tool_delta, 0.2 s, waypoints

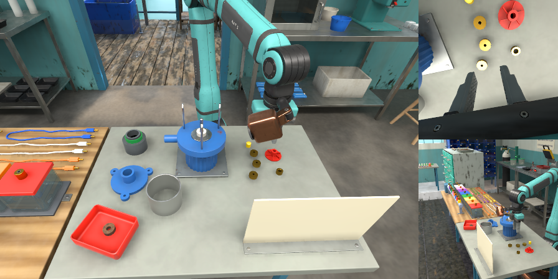R 176 442 504, -1 100 0, 100 1 5, 36. Camera 582, 1 66 75, 100 -2 0

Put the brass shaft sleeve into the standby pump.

R486565585499500501500
